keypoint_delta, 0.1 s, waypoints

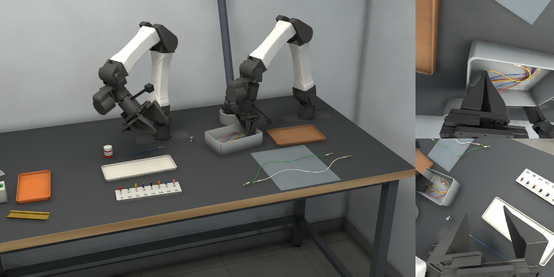R -172 731 1647, 63 74 -21, -42 9 -90, 75. L 134 851 1807, -17 98 12, -87 -9 -49, 1. Camera 1673, -1 43 90, 100 2 0

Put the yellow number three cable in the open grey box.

R500500499500499502501501502 L500500500487499493517502510
